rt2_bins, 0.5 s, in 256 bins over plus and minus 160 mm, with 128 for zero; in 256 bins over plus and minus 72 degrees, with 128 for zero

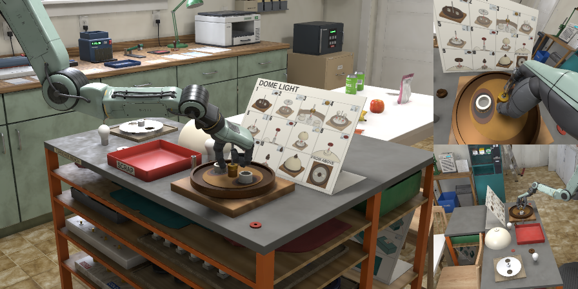R 653 -160 89, 5 34 -94, 99 -16 -1, 23, tips 19 27 148, 20 85 150, 8 53 89, -13 48 79. Base. Camera 147 -1456 606, 32 90 -31, 94 -33 -1

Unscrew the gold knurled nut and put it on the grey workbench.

0 126 128 128 128 128 78 204 128 128 128 128 128 128 128 128 128 128 128 128 128 128 128
